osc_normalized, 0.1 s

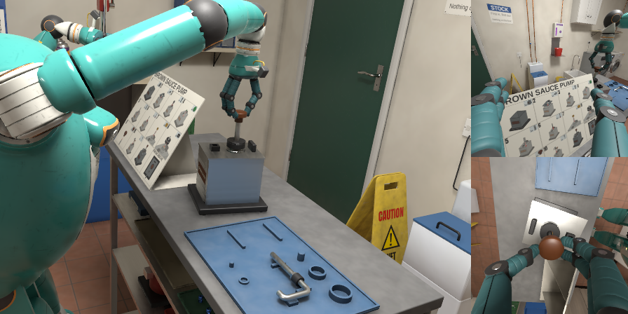R 516 16 262, -2 -1 -100, -97 -25 3, 30, tips 0 -23 145, 12 24 146, -12 24 146. L 302 429 351, 90 -39 -17, -40 -92 -1, 126, tips 0 75 145, 12 -74 147, -12 -74 147. Base. Camera 36 -1004 559, 40 85 -35, 92 -39 10

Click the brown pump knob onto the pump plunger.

[0.004, -0.002, 0.005, 0.000, 0.000, 0.000, 0.49, 0.000, -0.009, 0.001, 0.000, 0.008, 0.001, 0.000, 0.009, 0.000, 0.000, 0.000, 0.000, 0.000, 0.000, 0.000, -1.00, 0.000, 0.000, 0.000, 0.000, 0.000, 0.000, 0.000, 0.000, 0.000, 0.000, 0.000, 0.000]
